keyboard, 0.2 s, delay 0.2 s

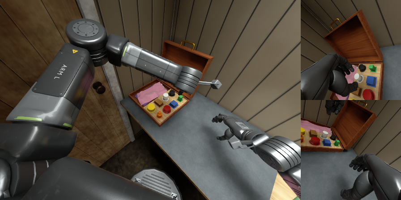R 319 477 234, -12 96 25, 6 -24 97, 66, tips 15 6 124, 21 87 125, 4 87 125, -13 88 122, -27 90 109. L 151 378 404, 3 98 21, -17 21 -96, 28, tips 15 -25 124, 21 -69 126, 4 -68 125, -12 -69 122, -28 -71 109. Base. Head 18 48. Camera 1431, 0 75 66, 100 1 0

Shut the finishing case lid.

R> d1 f1 w2 L> d1 f1 w3 B 1 0 0.2
